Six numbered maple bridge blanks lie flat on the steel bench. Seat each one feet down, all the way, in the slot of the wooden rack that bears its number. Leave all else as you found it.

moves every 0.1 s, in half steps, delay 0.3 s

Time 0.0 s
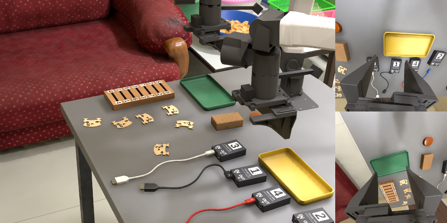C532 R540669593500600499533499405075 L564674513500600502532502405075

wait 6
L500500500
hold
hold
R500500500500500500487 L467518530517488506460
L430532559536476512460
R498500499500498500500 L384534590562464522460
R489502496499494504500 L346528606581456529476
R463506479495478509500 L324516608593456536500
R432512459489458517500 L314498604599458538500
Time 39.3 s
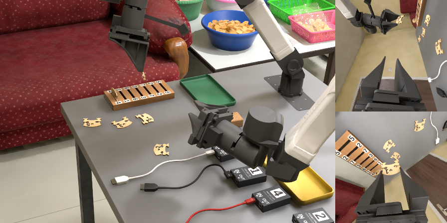C532 R482668566475594476506476403044 L518656512425480563466593488029

R447556533542464518500
R467530519525478518500
R486518509
R494506504507494509500
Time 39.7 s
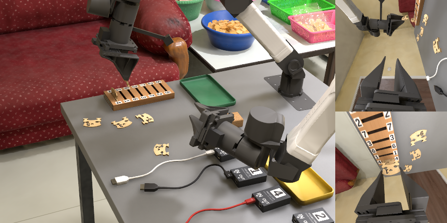C532 R471677574467594496535508407044 L518657512424481562467593487029

R494486500
R493474497502496511500
hold
hold
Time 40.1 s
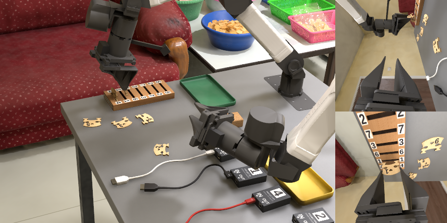C532 R470684576467594501540515409044 L518657512424481562467593487029

hold
R492502505505498504500
R488528510508498501500
R487538512507500498500
R488542510
R490544509506498496500
R493542506507498494500
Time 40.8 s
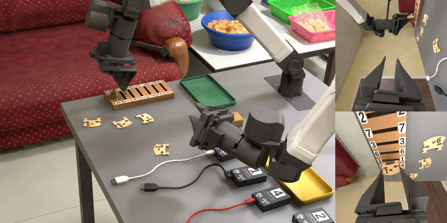C532 R469685577466594501539516409044 L518657512424481562467593487029

hold
hold
hold
R494526504
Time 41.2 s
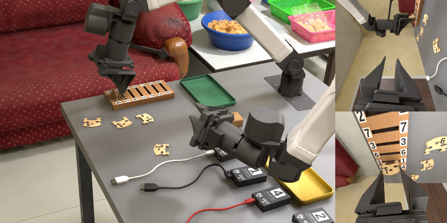C532 R469688577467594502539516409044 L518657512424481562467593487029

R492530503503500499500
R490530498500508500500
R488530493496514500500
R490532488493518502500
R491530486491516501500
R496524488486508497500
R500522489481500493500
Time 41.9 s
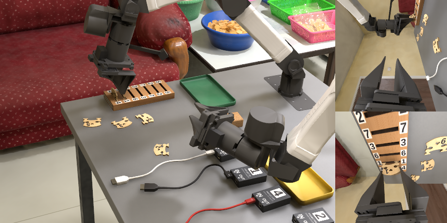C532 R469688577467594502538516409044 L518657512424481562467593487029

R497530490477494493500
R492534488474490496500 L500486489
R482510487473484509500
R472486485472482522500
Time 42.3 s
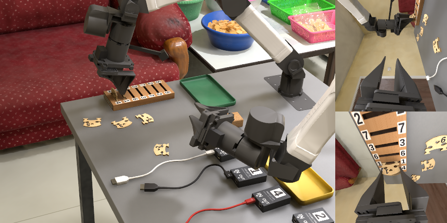C532 R469688577467594502535514408044 L518657512424481562467593487029

R467482485470490533500
R467484485469498542500
R474492490468502544500
R483502494474504539500
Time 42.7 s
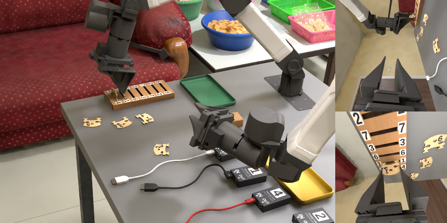C532 R469687578467594495537508407044 L518657512424481562467593487029

R493512495478504528500
R501522496
R508526497488502508500
R510528497491502501500
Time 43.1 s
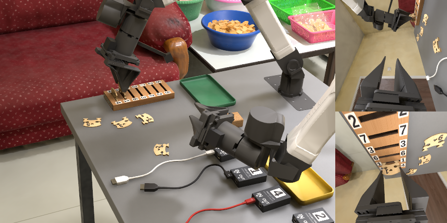C532 R470687578455588486537504407044 L518657512424481562467593487029

hold
R510528497494502493500
hold
hold
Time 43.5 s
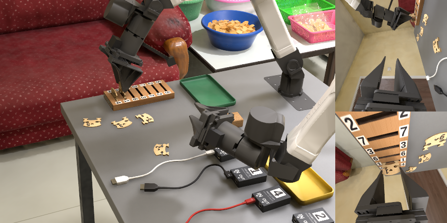C532 R470687579448584483536503407044 L518657512424481562467593487029

R519522501508500484500
R526514506521498474500
R529510507534496462500
R529506509541496454500
R523502502542492458500
R523506500538492461500
R522510504531494469500
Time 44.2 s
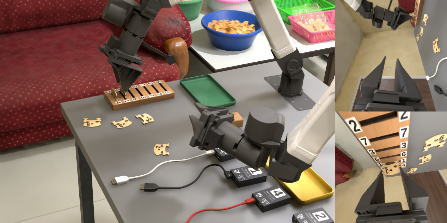C532 R471687579452587486536505407044 L518657512424481562467593487029

R516512504
R513514505515496484500
R507512503510496491500
hold
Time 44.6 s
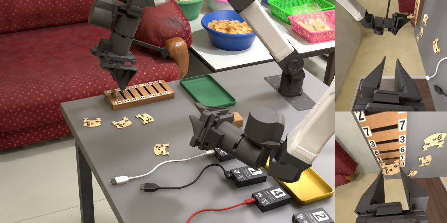C532 R469684577463593498539514409044 L518657512424481562467593487029

R502510501
hold
hold
R493522502503504499500
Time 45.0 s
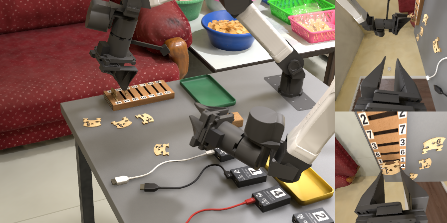C532 R470685577467594501540515409044 L518657512424481562467593487029

R487530506502510501500
R485538505
R487542506503510499500
R490544505
R494542504
R496536505503504497500
hold
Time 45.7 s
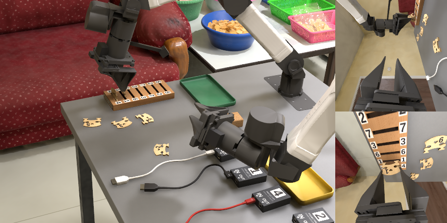C532 R469686577466594502538516409044 L518657512424481562467593487029

hold
R499532502501506496500
R500534500
R497534497499512497500
R492534493496516499500
R494534489494518500500
R492536486490516498500
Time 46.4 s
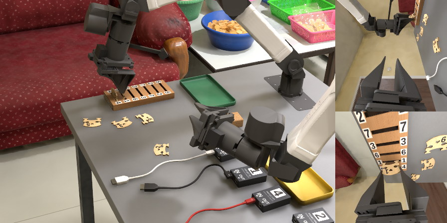C532 R469687577466594502537516408044 L518657512424481562467593487029

R495536490486506497500
R497534492484496496500
R492512493482488502500
R486488491479482509500
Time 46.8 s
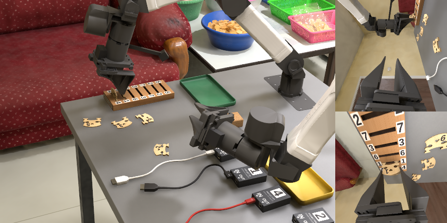C532 R469688577467594503533515407044 L518657512424481562467593487029

R478480490478480517500
R470480489478482524500
R468478490474490535500
R467478492471500542500
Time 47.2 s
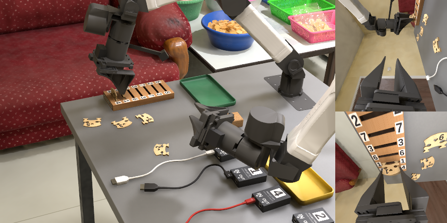C532 R469688577467594499534511406044 L518657512424481562467593487029

R476486495472502545500
R486492497475504542500
R497498501482504531500
R507502503486504520500
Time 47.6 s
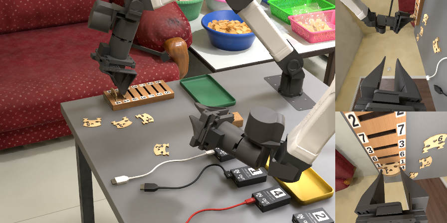C532 R469688577462592490536505407044 L518657512424481562467593487029

R511506504490504509500
R514508503493504502500
hold
hold
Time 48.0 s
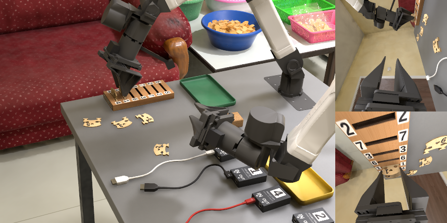C532 R470689578450585484535503406044 L518657512424481562467593487029

R514508503495504496512
hold
hold
hold
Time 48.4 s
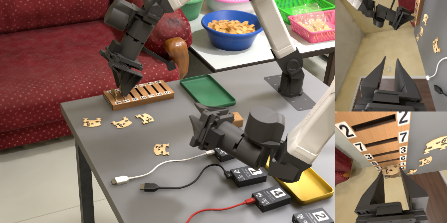C532 R470689578448584483535503406044 L518657512424481562467593487029

R509494504496502499506 L500490494501498498500
R519462505500500496500 L507508505506516485500
R536430501502498490500 L514526518510540469500
R558424471509496476500 L522530521516564453500
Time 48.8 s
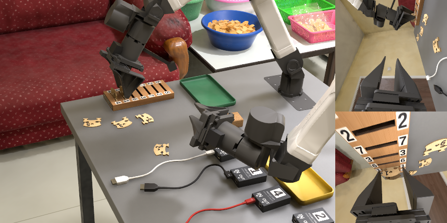C532 R471690578449584483535502406056 L518657511424481562467593487029

R568422430513494466500 L523530517520578443500
R562444389517488468500 L525536503518580436500
R564488362519482467500 L527542491514576437500
R562554376517484466500 L523538485509566443500
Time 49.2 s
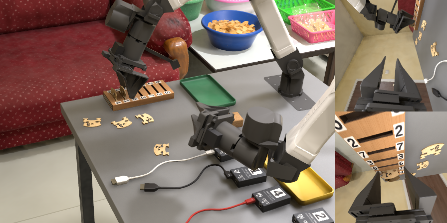C532 R475689578455588484536501407062 L519657513429483569471595493029

R558606415517490468500 L517530483505552453500
R545608466514498473500 L512524485503538465500
R529582492512502485500 L507520488501524475500
R514552508507504492500 L502520490500514483500
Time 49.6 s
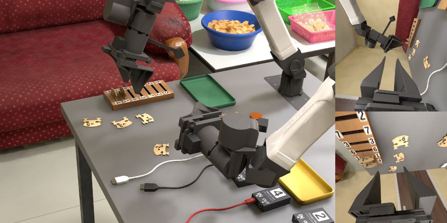C532 R479679558461591483546503411062 L520658512452489587490599506029

R504532506505504498500 L497520492
L493520495500504489500
hold
L493518495
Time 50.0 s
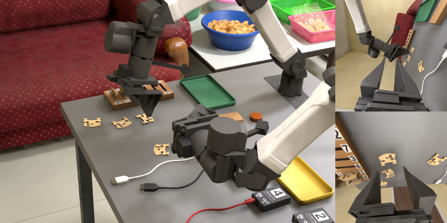C532 R485690553472595487549502413062 L521659510463493593500600508029

hold
R502524507
R495534513503506499500
R488546519502508501500
R488556521504504501500
R489562524504502501500
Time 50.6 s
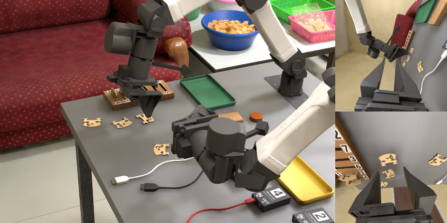C532 R485691553472595487549502413062 L521659510463493593501600508029

R493562523504502500500
R497558520505500498500
R504556519507500494500
R508552518507498492500
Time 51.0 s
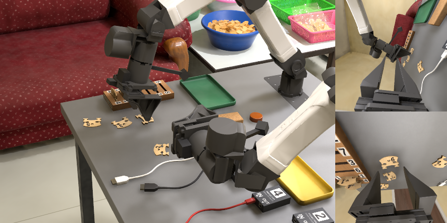C532 R484694554471595487548503412062 L521659510463493593501600508029

R508546518
R510542519507498492480
hold
hold
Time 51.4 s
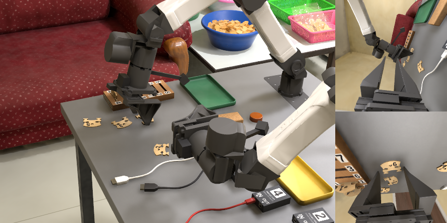C532 R484698555471595487548503412062 L521659510463493593501600508029

R510542519507500492495
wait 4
R523482500505482493500
R541426483504460495500
R569384471507426492500 L493518497
R595352464509394493500 L490518503501500492500
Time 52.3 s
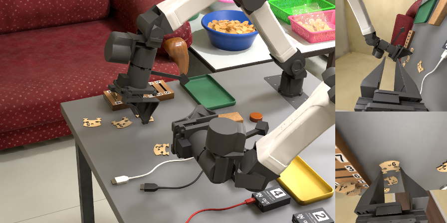C532 R484698555471595487548502412045 L521659510463493593501600508029

R608332447504370500500 L483522523500496494500
R617342446502360501500 L475528548500494496500
R623380459501364496500 L469538582499492497500
R621420474504376491500 L468544612500492496500
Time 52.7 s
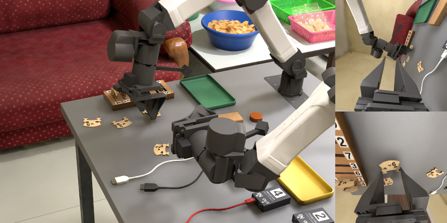C532 R490692553479597486565503424045 L521659510463493593501600508029

R605446484504398491500 L472548629
R587458491501420492500 L477546628498494493500
R568470496500444494500 L480540608498494493500
R550476498500464496500 L480532586498494495500
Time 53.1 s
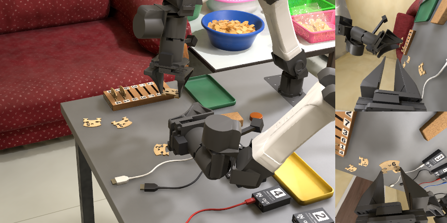C532 R505673545489597477596505474045 L519660518463492592500600508029

L483526560
R525488501499488497500 L484524541497494497500
L485524522
L486526509497496497500
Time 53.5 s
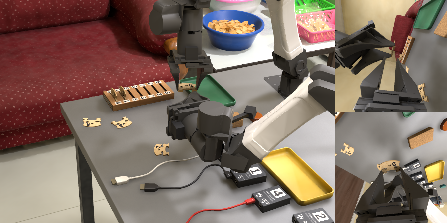C532 R514668543498597476600503504045 L519663536464492593501600509029

L485526505
hold
L488526504
hold
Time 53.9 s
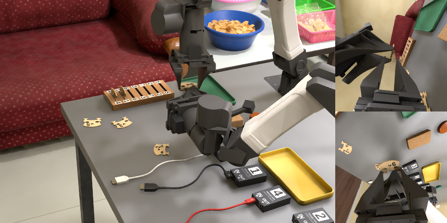C532 R515668543499597477600503507045 L519663541464491593500600509029

L489524506498498495500
L493524519499504491500
L496524533500510489500
L491526546
L487526555501506487500
L491526550
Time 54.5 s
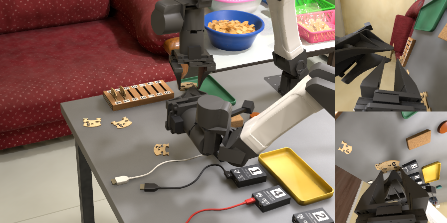C532 R515668543499597477600503507045 L519663541464491593500600509029

L493526540
hold
L489524513
L486524508499496491500
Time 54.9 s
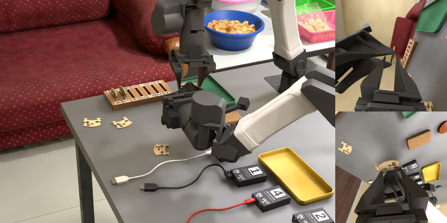C532 R515668543499597477600503507045 L517663546467490594500599511029

L487524506
L487524506499498491500
L489524506499498491472
hold
hold
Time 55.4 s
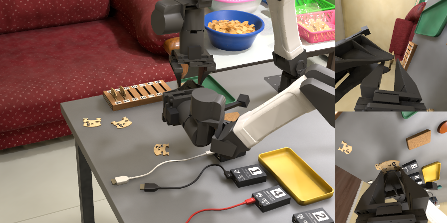C532 R515668543499597477600503507045 L518663549468490594501599511029

hold
hold
hold
R517490500498496499511
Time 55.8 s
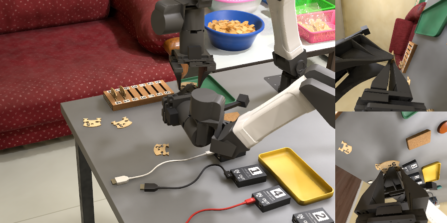C532 R515668543499597477600503507045 L518663549468490594501599511004

hold
hold
hold
R519482507494496498512 L493500502501494503500
R521464519487500499500 L494460498505486521500
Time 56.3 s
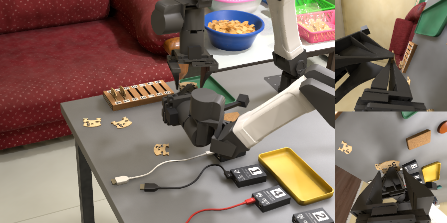C532 R515668543499597477600503507056 L518663549468490594501599511004

R520430527475522497500 L496434494509480538500
R514386531460560493500 L497420492512472547500
R497380529451596483500 L498412495513472550500
R480406512449624470500 L499406497513472550500
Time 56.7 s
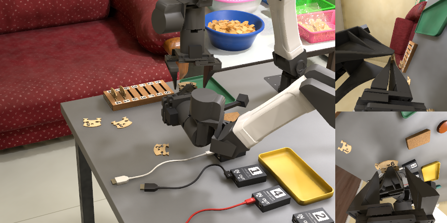C532 R515667543499597475600503506068 L517662549466490593500599511004

R474438494451634455500 L500406500513476546500
R485466488452632441500 L503414499510478540500
R488480487454630431500 L503424497510480536500
R489492489457628423500 L501430496509480533500
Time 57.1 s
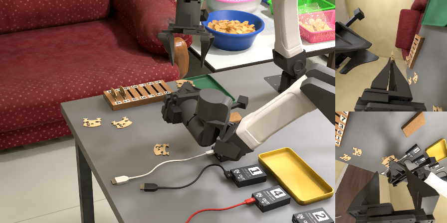C532 R513655549491592462597499475068 L516660548459484590487598512004

R488496493459626418500 L500432496509480533500
R485494494459624416500 L501432496509480533500
R489492496460620410500 L501430496509480533500
R494492498461618400500 L504428495511480534500
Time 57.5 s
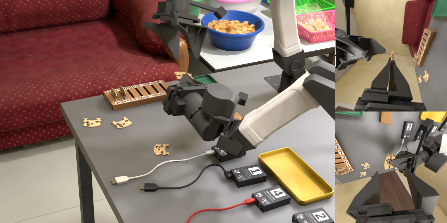C532 R511652551488586450556464426068 L515655548454475585473595513004

R496492499462614393500 L501448496508480531500
R493492502462610391500 L496484499505478526500
R490496498462600393500 L494494500505478526500
R481502493462586404500 L489480500508476531500
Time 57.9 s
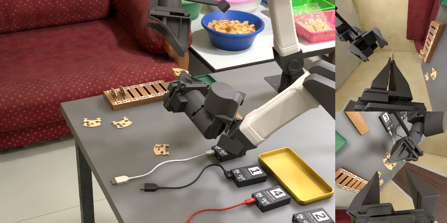C532 R509649553488580442496441419068 L514652548450470581464592512004

R477512476464562422500 L487470499509474533500
R482526457469532441500 L487470501508474535500
R487526450473506464500 L487474501508476531500
R492520454480490486500
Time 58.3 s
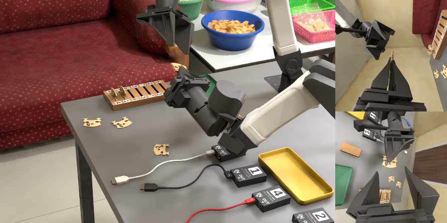C532 R508648554493574433440443444068 L513649548447463576453588511004

R497510464486484497500 L492494503504488517500
R497498475
R494492487493492506500 L494508504
L496510505502496505500
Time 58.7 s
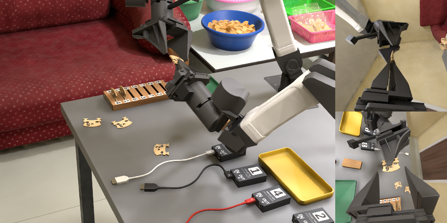C532 R506652549502568427426451453068 L512645548446455571443582508004

hold
hold
hold
R499494497502500505492
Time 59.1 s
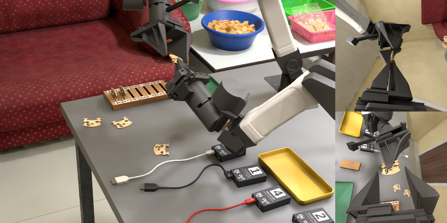C532 R506652548503567425428449452068 L512645548446454570441581508004

R502494501508504507500
R504492501511506511500
R506492502
R509488499
hold
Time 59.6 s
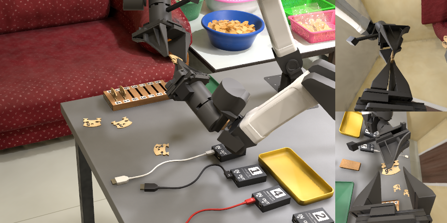C532 R506652548503567426428449452060 L511645548446454570441581508004

hold
hold
hold
R505496498503500503476
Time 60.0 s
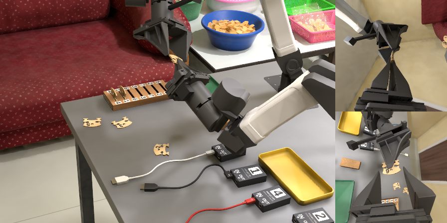C532 R506651548500569428429449452060 L511645548446454570441581508004

hold
hold
hold
hold
hold
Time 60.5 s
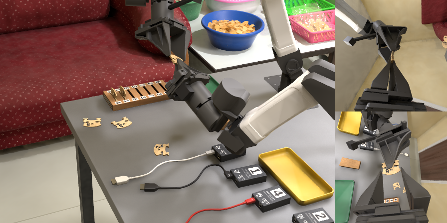C532 R506651548499569428429449452048 L511645548446454570441581508004

L498506506502498505513
hold
hold
hold
R501504513508494507500 L507504494502502501512
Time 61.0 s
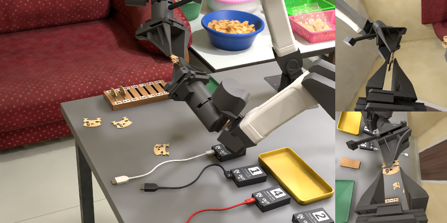C532 R506651548499569428429449452044 L512645548446454570441581508017

R494520545518482515500 L521496474499512497500
R476544579535462533500 L533512446493524480500
R453572611556440556500 L542546418484540458500
R428598622573422573500 L546552385481548439500
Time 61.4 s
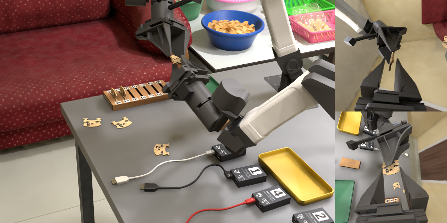C532 R506651548499569428429449452044 L511644548446453570441580508029

R414612617586408582500 L545540365482554429500
R404604605593402583500 L550528365486556426500
R389588601595400581500 L556518376489554427500
R380570591595402575500 L558510400493550433500
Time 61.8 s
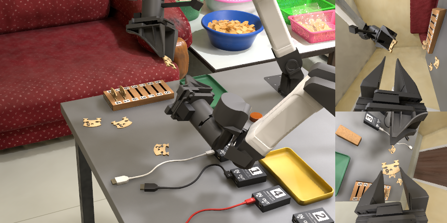C532 R499658559494582443455447428044 L514655536448469579458590508029

R373556584592410567500 L554502420496542443500
R381558576586424556500 L546494443498532456500
R398568564574438541500 L537488460499522470500
R422576547558452528500 L528482477498514482500
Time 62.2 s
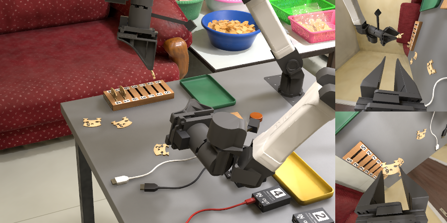C532 R488670571481595473507474404044 L517659516456487589487599508029

R452588531542468514500 L521480489499508491500
R476576517528480506500
R489538506514490508500
R494506500507494509500
